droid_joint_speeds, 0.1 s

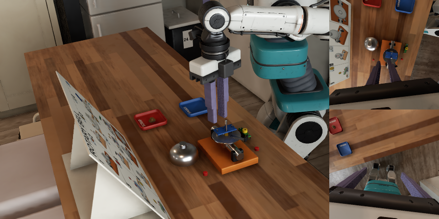R joints 133 10 -86 93 -47 98 -92, 304 20 1166, 0 0 -100, 0 -100 0, 128. L joints 33 112 -25 88 -72 100 -59, 290 609 1061, 0 0 -100, -74 -68 1, 26. Torso joints 337. Base. Camera 310 1528 1616, 11 -86 -50, -99 -7 -9

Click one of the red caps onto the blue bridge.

[0.00, 0.01, 0.00, 0.01, 0.00, 0.00, 0.00, 0.00, -0.50, -0.30, 0.30, -0.48, -0.24, -0.14, 0.43, 0.80, -0.001, 0.000, 0.000, 0.00]
